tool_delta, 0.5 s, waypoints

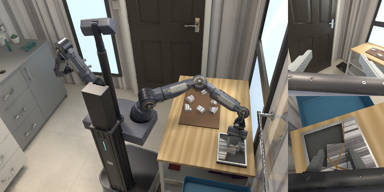R 421 1241 941, -30 79 -53, -87 0 50, 55. L -547 985 1641, 86 7 51, 52 -2 -86, 110. Base. Camera 2060, -6 64 77, 100 10 0

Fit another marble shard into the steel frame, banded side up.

R492521453509500490529 L500500500500500500500 B500500500
